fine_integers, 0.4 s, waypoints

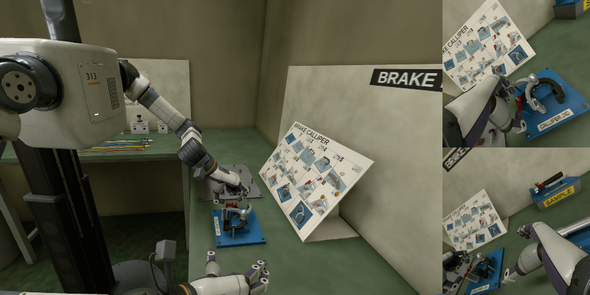R 538 -264 84, 18 91 -36, 98 -20 0, 96, tips 15 -12 123, 21 106 124, 4 106 125, -13 107 122, -28 104 102. L 522 -25 51, 12 -1 -99, -98 -18 -12, 25, tips 16 -19 107, 17 -75 108, 6 -43 71, -10 -42 61, -21 -40 56. Base. Camera 520 -575 474, -6 93 -37, 100 8 2
53783,-26420,8403,-16480,-13534,-11270,9600,1495,-1205,12306,2110,10567,12423,396,10635,12532,-1254,10671,12162,-2814,10438,10222,52234,-2526,5133,-23605,19637,-1535,2495,1645,-1886,10654,1684,-7480,10798,601,-4282,7057,-972,-4174,6105,-2135,-4012,5573,0,0,0

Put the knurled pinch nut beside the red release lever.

53785,-26422,8398,-16481,-13534,-11270,9600,1492,-1200,12307,2113,10562,12425,393,10631,12533,-1256,10666,12164,-2815,10434,10224,52236,-2495,6829,-23609,19632,-1529,2521,1632,-1827,10653,1686,-7487,10794,601,-4393,7444,-964,-4034,6636,-2139,-4004,5830,-4,-4,-1
